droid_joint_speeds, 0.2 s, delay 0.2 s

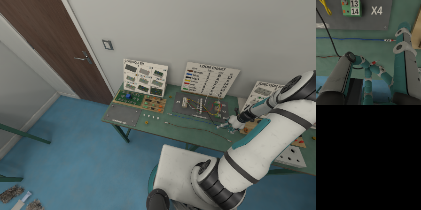R joints 31 42 111 6 29 107, 474 -233 932, -1 6 -100, -80 -60 -3, 4, tips 0 -9 133, 101 -32 140, 7 9 134, -6 8 134, -93 -30 143. Torso joints 827. Base. Camera 11 203 1761, 53 14 -83, 25 -97 0

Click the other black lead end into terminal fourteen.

[-0.14, -0.01, -0.16, -0.13, 0.21, -1.00, 1.00, 0.000, 0.000, 0.000, 0.000, 0.000, 0.000, 0.000, 0.000, 0.000, 0.000, 0.000, 0.000, 0.000, 0.000, 0.000, 0.000, 0.000, 0.000, 0.00]
